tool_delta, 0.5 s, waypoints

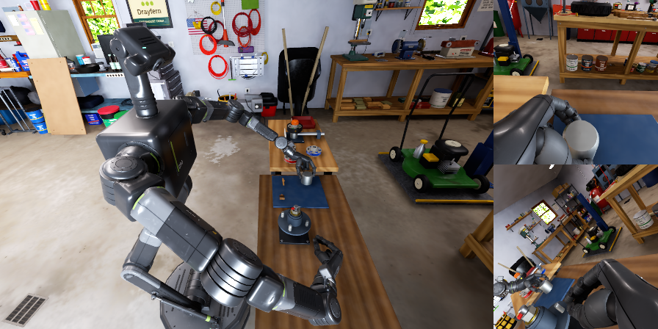R 212 656 468, -27 17 95, 96 0 28, 0, tips 15 42 123, 24 50 126, 6 51 125, -10 42 60, -22 40 55. L 286 736 927, 13 78 -61, -98 0 -21, 52, tips 15 -12 124, 24 -79 125, 6 -79 125, -10 -40 65, -21 -39 59. Base. Camera 776, -3 57 82, 100 4 0

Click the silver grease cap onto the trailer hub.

R500500500500500500500t500503499i499498499m500499500r500500500l501500500 L525504480499500501483t504457487i498522495m499522493r500500494l501499496 B500500500
